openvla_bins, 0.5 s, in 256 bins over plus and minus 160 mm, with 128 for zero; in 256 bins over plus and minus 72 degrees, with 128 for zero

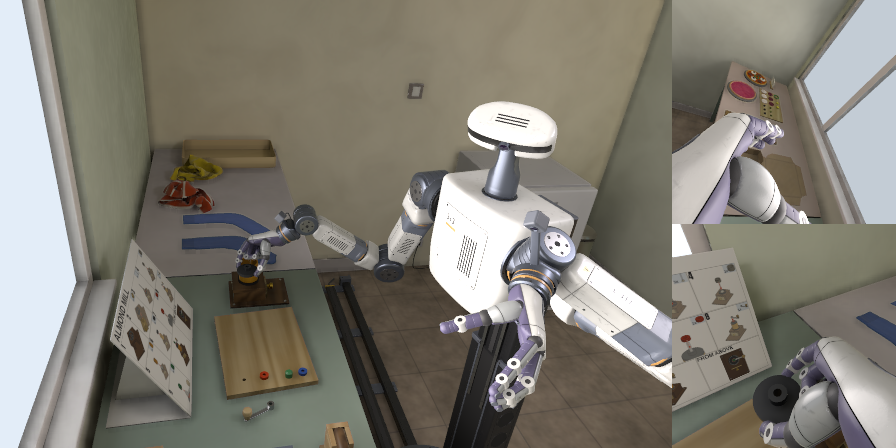R -258 129 1527, -39 92 -9, -84 -32 44, 36, tips 16 12 125, 15 80 126, 6 45 63, -10 43 56, -22 42 51. L 180 176 687, -90 43 -12, -36 -53 77, 96, tips 15 12 123, 21 -106 124, 4 -106 125, -13 -107 122, -28 -104 102. Base. Camera 1040, 8 -88 -48

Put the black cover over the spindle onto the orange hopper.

130 77 182 127 134 132 54 127 128 128 128 128 128 128 128 128 128 128 128 128 128 128 128 128 128 128 128 128 255 128 128 128 128 128 128 128 128 128 128 128 128 128 128 128 128 128 128
